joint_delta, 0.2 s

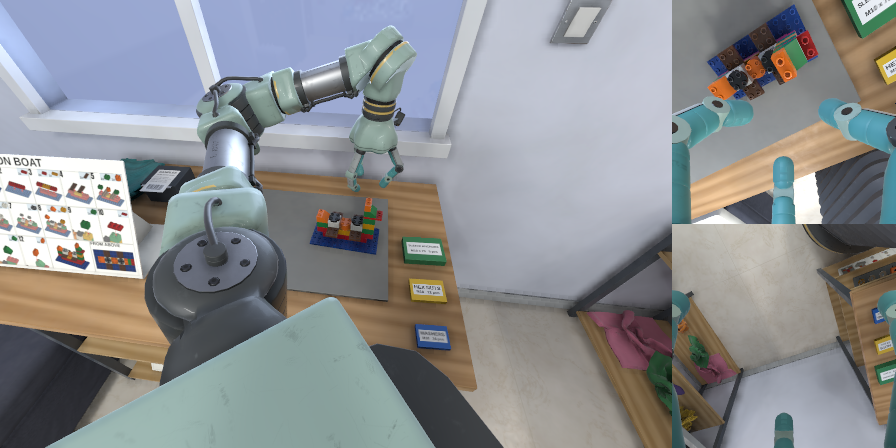R joints 113 35 -79 105 -116 136 114, 426 -153 382, 0 0 -100, 0 100 0, 142, tips 0 -82 147, 71 41 147, -71 41 147. L joints 82 78 -65 110 -141 142 -65, 376 460 241, -5 3 -100, 74 -67 -6, 55, tips 0 37 144, 30 -17 144, -30 -18 144. Torso joints 335. Base. Head 59 46. Camera 66 71 611, 35 60 -72, 86 -51 0

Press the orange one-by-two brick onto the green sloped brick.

R500500500499500500500500i500500500 L551500486516482566475503t500499500i500500499m500500499 B500500500
